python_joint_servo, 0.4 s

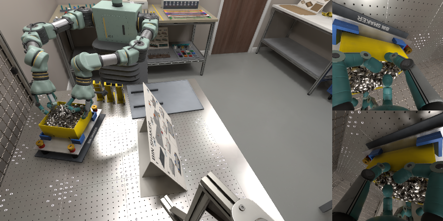R joints 91 22 -89 62 -126 82 74, 730 -146 144, 42 9 -90, -54 83 -16, 11, tips 0 -2 148, 17 10 108, -16 10 108. L joints 87 4 -79 51 -143 92 76, 729 22 146, 42 -5 -91, 51 84 19, 10, tips 0 1 147, 17 -9 108, -16 -10 108. Torso joints 326. Base. Camera 1279 432 767, -72 -4 -69, -12 99 6
right.servo_j([1.587, 0.381, -1.555, 1.087, -2.196, 1.424, 1.298])
right.gripper.move(0.011)
right.move_thumb(0.000, -0.002, 0.148)
right.move_index(0.017, 0.010, 0.108)
right.move_middle(-0.016, 0.010, 0.108)
left.servo_j([1.520, 0.073, -1.373, 0.890, -2.488, 1.599, 1.326])
left.gripper.move(0.010)
left.move_thumb(0.000, 0.001, 0.147)
left.move_index(0.017, -0.009, 0.108)
left.move_middle(-0.016, -0.010, 0.108)
torso.move(0.326)
base.move(0.000, 0.000, 0.000)

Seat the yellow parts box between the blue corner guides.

right.servo_j([1.634, 0.369, -1.547, 1.108, -2.177, 1.459, 1.297])
right.gripper.move(0.025)
right.move_thumb(0.000, 0.024, 0.129)
right.move_index(0.016, 0.010, 0.108)
left.servo_j([1.568, 0.057, -1.363, 0.887, -2.455, 1.625, 1.293])
left.gripper.move(0.025)
left.move_thumb(0.000, -0.023, 0.129)
left.move_middle(-0.017, -0.010, 0.108)
